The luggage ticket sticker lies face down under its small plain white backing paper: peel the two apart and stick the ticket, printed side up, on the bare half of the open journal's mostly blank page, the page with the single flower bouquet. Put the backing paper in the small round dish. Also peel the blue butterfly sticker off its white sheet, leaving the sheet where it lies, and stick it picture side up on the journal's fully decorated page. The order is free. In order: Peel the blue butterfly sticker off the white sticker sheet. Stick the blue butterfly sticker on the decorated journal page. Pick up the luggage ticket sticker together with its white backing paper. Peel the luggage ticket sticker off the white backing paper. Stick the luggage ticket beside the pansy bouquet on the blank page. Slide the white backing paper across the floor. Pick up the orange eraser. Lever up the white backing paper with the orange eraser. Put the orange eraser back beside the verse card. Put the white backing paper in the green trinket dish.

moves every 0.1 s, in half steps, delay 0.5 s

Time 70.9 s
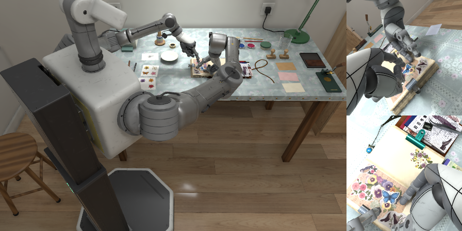C548 R539718534438576519578561513028t512513634i517567635m507547580r489543571e546656433 L517712552506600495406507535000t527415601i531381631m506456570r490459564e413675531

R526466423508522534500t499500500i500499500 L483484480459488501500
R532478409512532547500t500506499i501493498m500500499r500500499 L483486477455486499500
R535488400513540554500t500501500i500501500m500499500r501500500 L483488477455486499500
R533496396513544554500t500503500i500498500r500501500 L481488477455486499500
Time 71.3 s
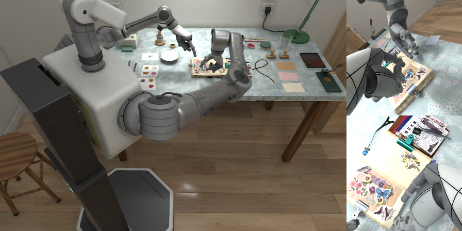C548 R541709527437575520578562513017t515526634i516572635m507547580r489543571e553655427 L511701550506599488406509532000t527415601i531381631m506456570r490459564e407671533

R532504392513548551500t500507499i500495499m500500498r500501498e511588356 L481488477456486501500
R530512390513550551500t500499500i500501500m499500500r500500501 L482490476456486501500
R530520390512552547500t500498501i500504501r500499501 L483490477455486499500
R529526392509552544500i499506501m500500502 L482492476455486499500
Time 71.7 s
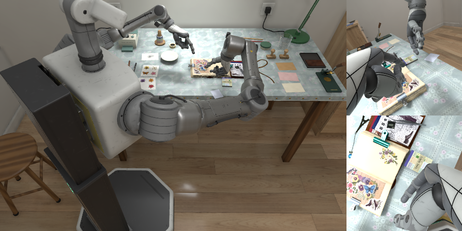C548 R546703512426556538562578504012t515529633i517568634m507547580r489543571e565661408 L508698545509591461403518519000t527415601i531381631m506456570r490459564e404673532

R526536400509548538500 L481492474455488499500e478524483
R521546416508540531500 L481492474455488499500
R514560445505528520500 L481492477455486499500
R508570473503516511500 L482494476455486499500
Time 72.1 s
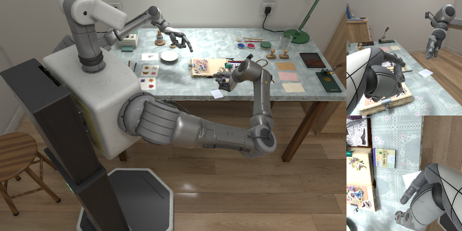C548 R553703492431526567531595496009t516532633i517567634m507547579r489544571e569678378 L505695539515575435402522503000t527415601i531381631m506456570r490459564e400677530

R503574494 L482494476456486501500
R500568503 L482494476456486501500
R499554504 L483492477462488501500
R499538504 L486494480470492498500
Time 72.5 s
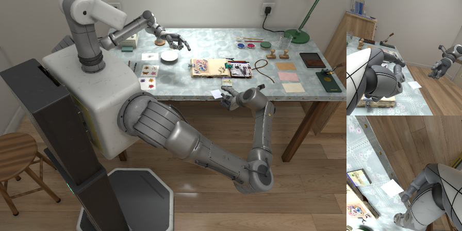C548 R559710474452508587506600495014t515529635i516571635m507547581r489543572e562689350 L501692534522551417403521487000t527415601i531381631m506456570r490459564e394683526

R500518503500502500500 L490496487482496498500
hold
R500500500
hold
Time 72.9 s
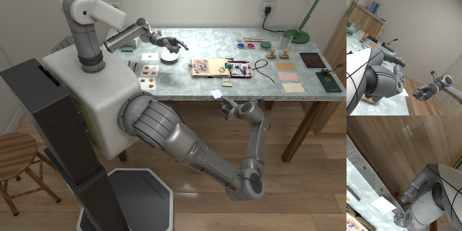C548 R559724473455505589503600495014t515529635i516571635m507547581r489543572e556696346 L498690529531523408405514471000t527415601i531381631m506456570r490459564e387690520

L500498497
hold
Lt499502503
L499498499t496516518i496501501m500500501
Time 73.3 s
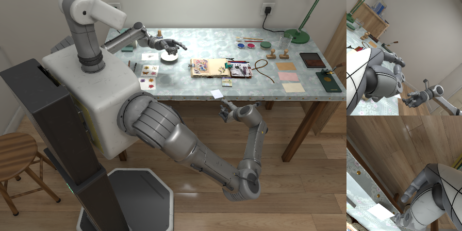C548 R560728474456505589503600495014t515529635i516571635m507547581r489543572e554698347 L497689527534513407406511467000t527415601i531381631m506456570r490459564e383693517

Lt491541531i491504502m501499504r500500502
Lt485572531i491506503m501497507r500499505
Lt486578516i492505502
Lt490557502i493503501m500498506r500498505
Lt495530496m500499504r500498504
hold
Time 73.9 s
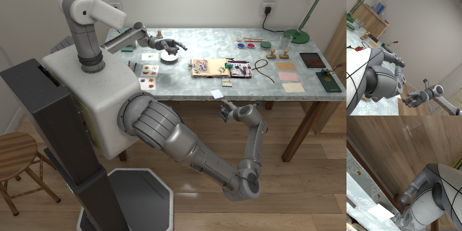C548 R560728474456505589503600495014t515529635i516571635m507547581r489543572e554698348 L497689527534513407406511467000t525422611i529382632m505457571r490459564e384693517

hold
hold
hold
hold
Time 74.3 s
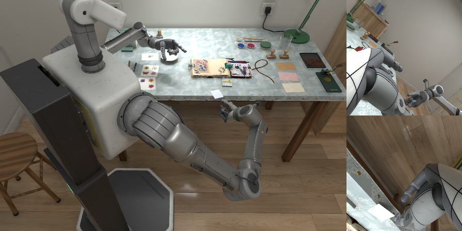C548 R560728474456505589503600495014t515529635i516571635m507547581r489543572e554698348 L497689527534513407406511467067t510503635i517387634m506454578r490457570e384693517

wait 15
R493500510 Lt501495501i500507502
R487500521 Lt501491501i500511501
R484502529 Lt502489501i500513501
R484504532 Lt502489500i500511500
R484502529 Lt501490500i500509500
R487498524 Lt501490500i500510500
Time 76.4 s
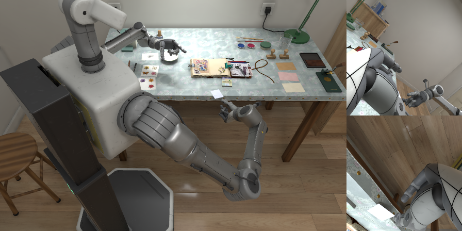C548 R560728474456505589503600495014t515529635i516571635m507547581r489543572e554698348 L497689527534513407406511467073t509510633i516388634m506453580r490456572e384693517

R490498518e495506524 Lt501490500i500511500
R490498515 Lt502490500i500511500
R491498514 Lt501491500i500511500
R493498513 Lt501491500i500511500
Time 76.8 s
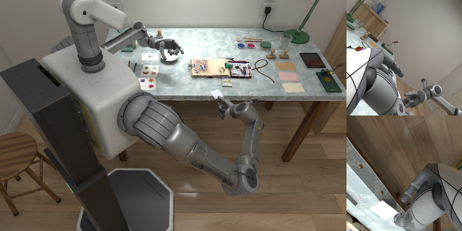C548 R556729481455505589502600495014t515529635i516571635m507547581r489543572e554699353 L497689527534513407406511467052t511496634i516403636m506453580r490456572e384693517

R494498508 Lt501492500i500511500
Lt501493500i500511500
Lt501492500i500507500
R500498497 Lt501491500i500505500
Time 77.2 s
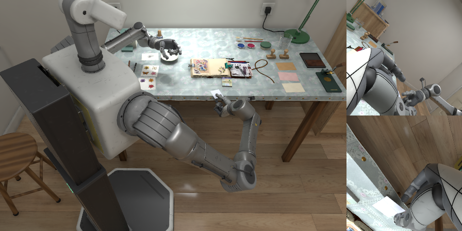C548 R554729485456505589503600495014t515529635i516571635m507547581r489543572e553700357 L497689527534513407406511467034t513485634i516416636m506453580r490456572e384693517

Lt500496499i501507498r500500499
Rt500502500 Lt501484496i503519494m500500497r500500497
Rt501505500i500497500 Lt500499500i500500499m500499500r499500500
Rt501506500i500496500 Lt500499501i499494502m500500501
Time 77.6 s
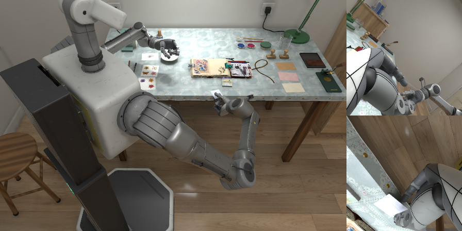C548 R553729486456505589503600495014t515529635i516571635m507547581r489543572e553700359 L497689527534513407406511467018t514475634i516429636m507453580r490456572e384693517

Rt501506500 Lt499500500i499497501m500500501r500500501
Rt501505500i501496500 Lt501486496i502513496m500500497r500500497
Rt501505500i501496500 Lt500498500i500501500m500501500r501500500
Rt501505500i501496500 Lt499504502i499492502m500500501r500500501
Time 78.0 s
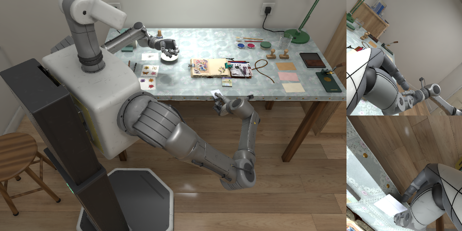C548 R554729486456505589503600495013t515530635i516571635m507547581r489543572e553700358 L497689527534513407406511467000t516463633i518443633m507453579r490456570e384693517

Rt501505500i500496500
Rt501505500i500496500
Rt501505500i500496500
Ri500496500
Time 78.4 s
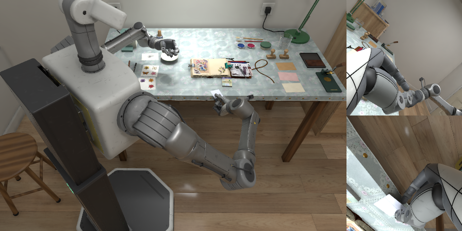C548 R554729486456505589503600495004t516537635i517567635m507547581r489543572e553700358 L497689527534513407406511467000t517458632i518444632m507453578r489456570e384693517

Ri500496500
Ri500495500
Rt500504499i500497499m500500499
Rt501509497i501494497m500500497r500501498
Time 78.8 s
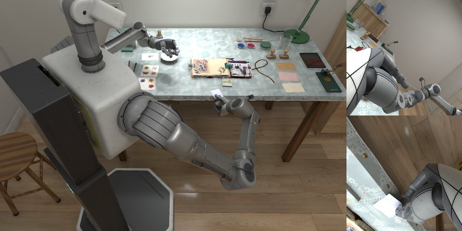C548 R554729486456505589503600495000t517543635i517562635m507547581r489543572e553700358 L497689527534513407406511467006t516465635i517433635m507453580r489456571e384693517

Rt502514495i502491496m500500496r500500497
Rt501513495i502490496r500500497
Rt501512496m500500497r500500497
Rt501511496m500500497r500500497
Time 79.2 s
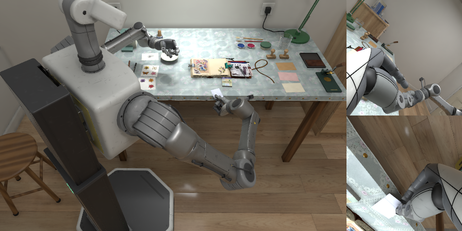C548 R554729486456505589503600495000t517544635i517559636m507547581r489543572e553700358 L497689527534513407406511467006t516465635i517433635m507453580r489456571e384693517

Rt501511496m500500497r500500497
Rt501511496m500500497r500500497
hold
Rt501511496m500500497r500501497
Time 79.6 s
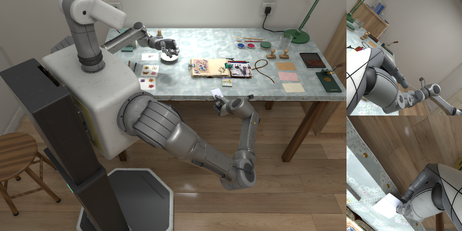C548 R553729486456505589503600495000t518547634i518558635m507547576r489543568e553700358 L497689527534513407406511467006t516465635i517433635m507453580r489456571e384693517

hold
R500500500t501511496m500500497r500501497
hold
Rt501511496m500501498r500501498
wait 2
R500492497
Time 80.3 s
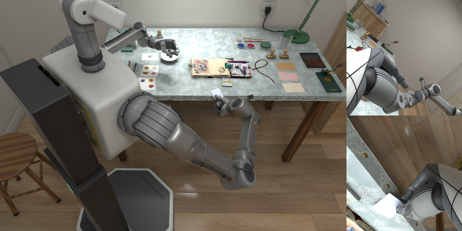C548 R554729486456505589503600495000t518546634i518558635m507547571r489544563e553700358 L497689527534513407406511467006t516465635i517433635m507453580r489456571e384693517

R499484496
R499472496
R494462497
R487448501
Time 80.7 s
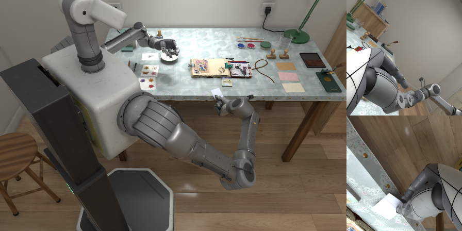C548 R554729486456505589503600495000t518546634i518558635m507548569r489545560e553700359 L497689527534513407406511467006t516465635i517433635m507453580r489456571e384693517

R482436504
R477432508501496496500
R476436509503492489500
R479450512509484478500
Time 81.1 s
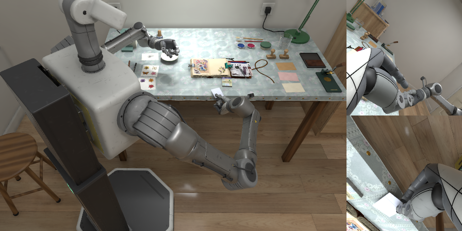C548 R554725486456505590503600495000t518547634i518558635m507548569r489545560e554699358 L497689527534513407406511467006t516465635i517433635m507453580r489456571e384693517

R480464514512478469500
R478474515515474464500
R478478515516472459500
R478478515518470458500e507492521
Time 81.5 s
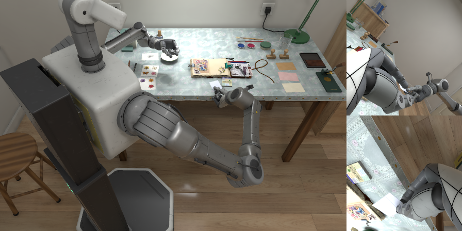C548 R550713487455506589505600496000t518547634i518558635m507548569r489545560e558695358 L497689527534513407406511467006t516465635i517433635m507453580r489456571e384693517

R481478515518472458500
R481478515518472458500
R478478515515472458500
R477478514515472458500
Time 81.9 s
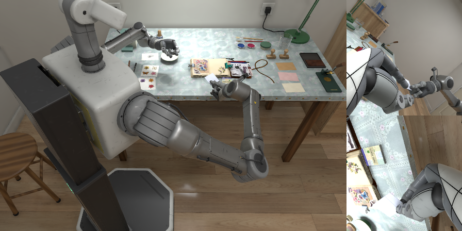C548 R545706490443510582527596507000t518547634i518558635m507548569r489545560e562690361 L497689527534513407406511467006t516465635i517433635m507453580r489456571e384693517

R478476515516472459500
R478478515516472459500
R478478515518472458500
R477478514518472458500
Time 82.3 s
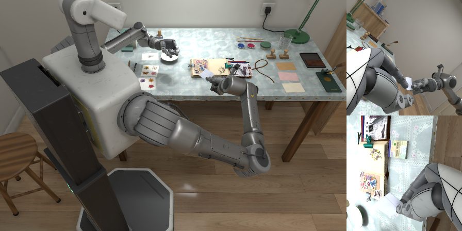C548 R540703493432520570551582526000t518547634i518558635m507548569r489545560e564688365 L497689527534513407406511467006t516465635i517433635m507453580r489456571e384693517

R477476514516472459500
R476476515516474459500
R476478515516474456500
R476476515516472456500
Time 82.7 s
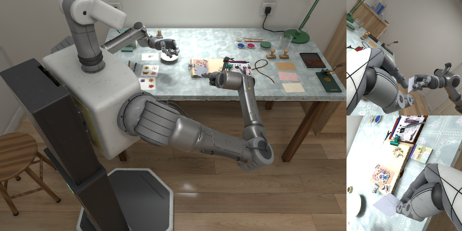C548 R536699496427534559565560547000t518547634i518558635m507548569r489545560e566684369 L497689527534513407406511467006t516465635i517433635m507453580r489456571e384693517

R476476512516472459500
R476476512516472459500
R474478514516472459500
R474478514516472459500e504480527
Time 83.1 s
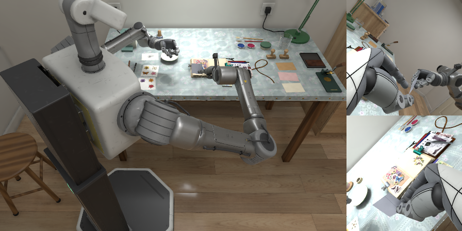C548 R531695499429550549568533566000t518547634i518558635m507548569r489545560e568679373 L497689527534513407406511467006t516465635i517433635m507453580r489456571e384693517

R476480512515472461500
R477480511513476465500
R481484507512482472500
R489490503507490485500
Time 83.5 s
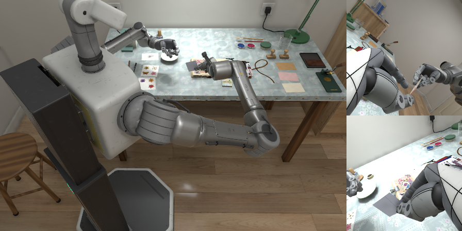C548 R526692502437565542559504581000t518547634i518558635m507548569r489545560e570674378 L497689527534513407406511467006t516465635i517433635m507453580r489456571e384693517

R496494499503496494500
R500498497
hold
Rt502514494i502486494r500501501 L501498496
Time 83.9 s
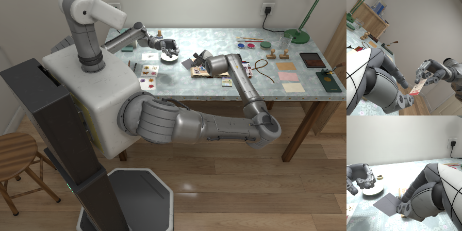C548 R522688505449577539541482589000t518547634i518558635m507548569r489545560e572669383 L497689527534513407406511467006t516465635i517433635m507453580r489456571e384693517

Rt504526488i505474487m500500501 L503500489500496500500
Rt506538478i508463477 L506500477499494501500
Rt506538478m500500499 L506500469497492500500
Rt506538478 L509500466494492500500
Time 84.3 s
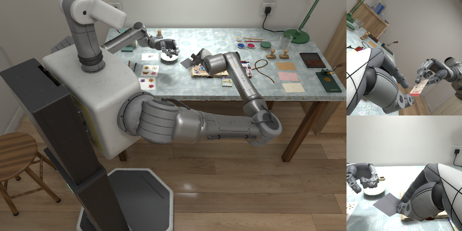C548 R521688506451578539537478590000t518547634i518558635m507548569r489545560e572667384 L497689527534513407406511467006t516465635i517433635m507453580r489456571e383693517

Rt505537478r500500499 L511502465494492500500
Rt505537478 L511504468496492501500
Rt505537479i508463477 L512502472497494500500
Rt505537479 L512500480
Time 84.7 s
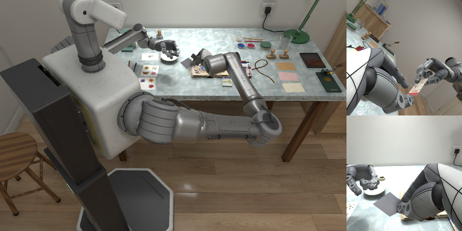C548 R521688506451578539537478590000t518548634i518558635m507548569r489546561e572668384 L498689524536513408407510465006t516465635i517433635m507453580r489456571e382694516

Rt505537479 L513498488
Rt505537479 L511498492500498500500
Rt505536479 L509498495
Rt505536479
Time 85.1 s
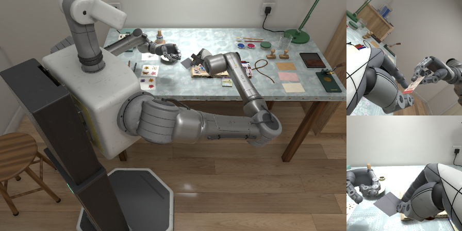C548 R521688506451578539537478590000t518548634i518558635m507548568r489546560e572668384 L500690518541510409409509459006t516465635i517433635m507453580r489456571e379697512

Rt505536479 L500498497
Rt505536479
Rt505536479
Rt505536479
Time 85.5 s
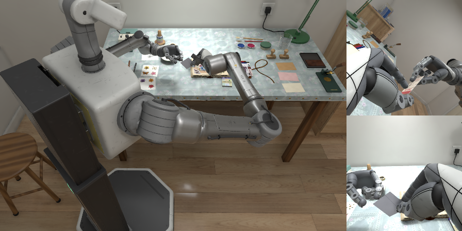C548 R521688506451578539537478590000t518548634i518558635m507548568r489546560e572668384 L503690516542509410410509458006t516465635i517433635m507453580r489456571e380698512

Rt505536479 L501498499
Rt505536479 L506498497
Rt505536479 L510498496
Rt505536479 L510498496
Rt505536479 L510498496
Rt505536479i508463476 L511498497
Rt505536479 L510498499
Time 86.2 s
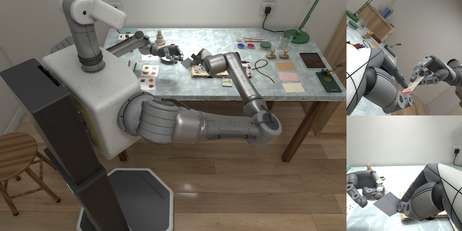C548 R521688506451578539537478590000t518548634i518558635m507548568r489546560e572668384 L503690516543509410410509458006t516465635i517433635m507453580r489456571e380698512

Rt505536479 L507498504
Rt505536479 L504498507
Rt505536479 L504498507
Rt505536479 L506498506
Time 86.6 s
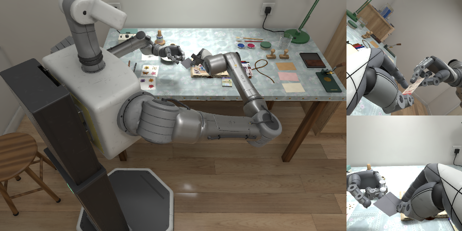C548 R521688506451578539537478590000t518548634i518558635m507548568r489546560e572668384 L506690515543509410410509458006t516465635i517433635m507453580r489456571e382698512

Rt505536479 L508496506e513494510
Rt505536479 L511496503
Rt505536479 L511498500
Rt505536479 L510498496
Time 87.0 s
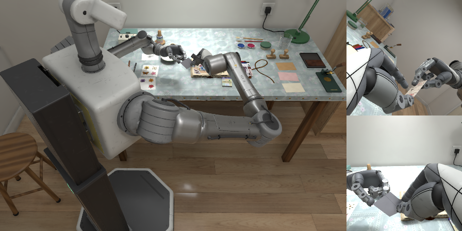C548 R521688506451578539537478590000t518548634i518558635m507548568r489546560e572668384 L507690517543509410410509458007t516466635i517433635m507453580r489456571e384698513

Rt505536479 L509498495
Rt505536479 L506496494
Rt505536479 L503498494
Rt505536479
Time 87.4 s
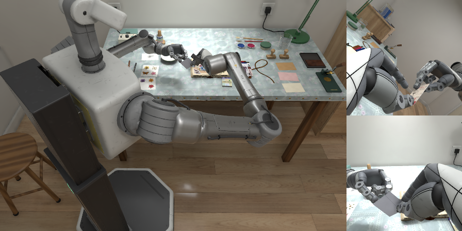C548 R521688506451578539537478590000t518548634i518558635m507548568r489546560e572668384 L509690518543509410410509458007t516466635i517433635m507453580r489456571e386697514

Rt505536479 L500498497
Rt505536479
Rt505536479 L494498500
Rt505536479 L484498504
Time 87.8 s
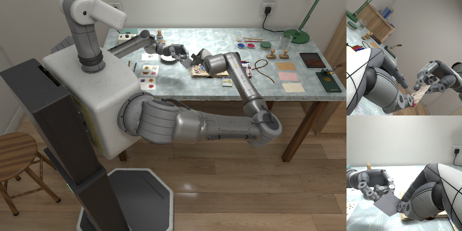C548 R521688506451578539537478590000t518548634i518558635m507548568r489546560e572668384 L511690518543509410410509458007t516466635i517433635m507453580r489456571e387697514

Rt505536479 L476498504
Rt505536479 L474498502
Rt505536479 L477498494
Rt505536479 L482498484
Rt505536479 L491500479
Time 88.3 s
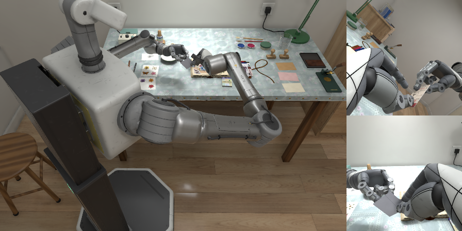C548 R521688506451578539537478590000t518548634i518558635m507548568r489546560e572668384 L510690518543509410410509458007t516466635i517433635m507453580r489456571e387697514

Rt505536479 L500500483
Rt505536479 L509498489
Rt505536479 L510498493
Rt505536479 L509498495
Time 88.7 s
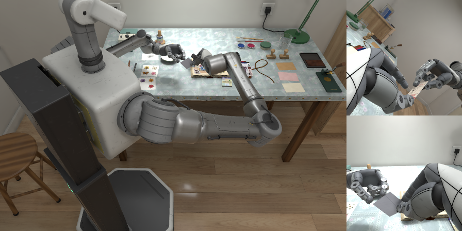C548 R521688506451578539537478590000t518548634i518558635m507548568r489546560e572668384 L505690518543509410410509458007t516466635i517433635m507453580r489456571e383697513

Rt505536479
Rt505536479
Rt505536479i508462476
Rt505536479
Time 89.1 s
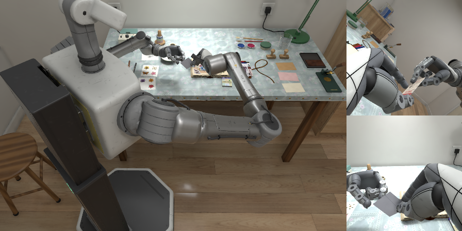C548 R521688506451578539537478590000t518548634i518558635m507548568r489546560e572668384 L506690515543509410410509458007t516466635i517433635m507453580r489456571e382698512

Rt505536479 L501500499t500500499
Rt505536479 L503500500
Rt505536479 L504498501t500499499
Rt505536479 L503498503
Rt505536479 L503498503
Rt505536479 L503498506
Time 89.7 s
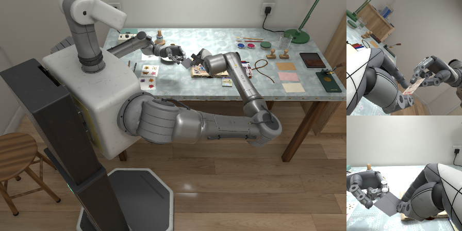C548 R521688506451578539537478590000t518548634i518558635m507548568r489546560e572668384 L506690515543509410410509458007t516466635i517433635m507453580r489456571e383698512

Rt505536479 Lt500498500
Rt505536479
Rt505536479 L500496497t500500501
Rt505536479
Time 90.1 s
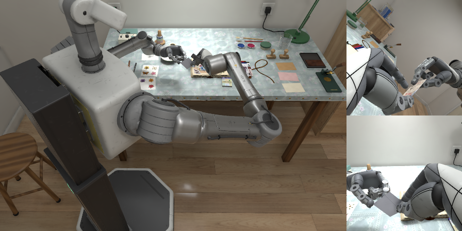C548 R521688506451578539537478590000t518548634i518558635m507548568r489546560e572668384 L507691516543509410410509458007t516466634i517433635m507453580r489456571e384698513

Rt505536480
Rt505536480
Rt505536480 L501498499
Rt505536479 L503498500
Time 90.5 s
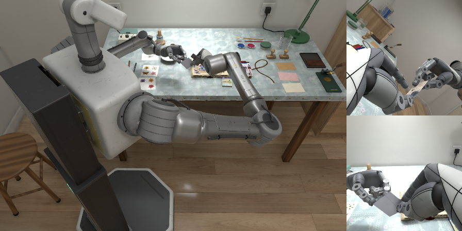C548 R521688506451578539537478590000t518548634i518558635m507548568r489546560e572668384 L507691517543509410410509458006t516465634i517433635m507453580r489456571e384698513

Rt505536479 L506498503t500499499
Rt505536479 L507496502
Rt505536480 L508496500
Rt505536480 L509498497
Rt505536480 L507498496
